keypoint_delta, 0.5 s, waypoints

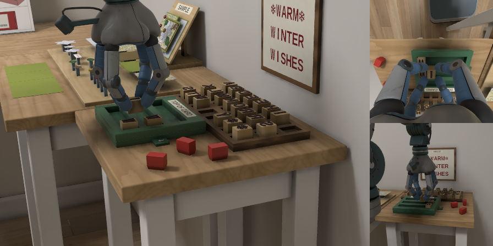R -98 270 927, 4 100 1, 43 -2 90, 30, tips 0 -24 158, 24 0 157, 0 24 158, -24 0 157. Base. Camera 337, -1 33 94, 100 4 0

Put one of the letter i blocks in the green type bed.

R483511504498500504494501496t500501499i499500500m500499499r501500500 B500500500
